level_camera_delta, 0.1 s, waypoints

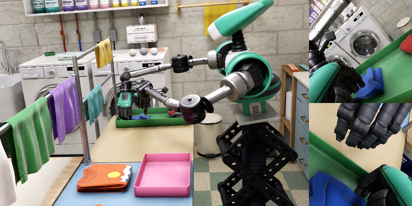R -184 634 1867, 2 98 20, -10 20 -97, 19, tips 15 31 124, 21 63 126, 4 66 125, -13 63 122, -28 65 109. L -93 570 1787, -11 95 29, 9 30 -95, 37, tips 15 -21 124, 21 -73 125, 4 -73 125, -13 -73 121, -28 -75 109. Base. Camera 675, -2 29 96, 100 8 0

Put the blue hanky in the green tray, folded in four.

R500494496492501501499t500500500i500500500m500497500r500500500l500500500 L501494482503491498501t500500500i500501500m500501500r500501500l500500500 B500500500
